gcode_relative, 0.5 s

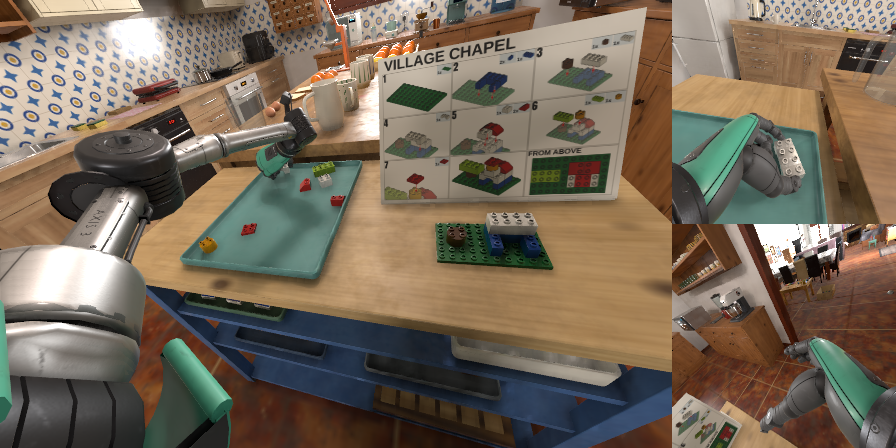R 467 -317 423, 72 43 -54, 50 -86 -1, 96, tips 15 -12 123, 21 106 124, 4 106 125, -13 107 122, -28 104 102. L 618 655 42, 45 47 -76, 71 -70 -1, 39, tips 15 -10 124, 15 -82 126, 6 -45 63, -10 -41 57, -22 -41 51. Base. Head 38 25. Camera 213 57 346, 54 56 -63, 58 -79 -19

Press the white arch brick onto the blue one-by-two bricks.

T2 G91 G1 X-8.8 Y-92.5 Z44.6 A0.1 B-0.2 C-3.8 S23.4
T2 M100 (thumb) 0.9 -11.7 -4.0
T2 M100 (index) 1.3 10.9 -3.9
T2 M100 (ring) -1.1 -2.7 -1.2
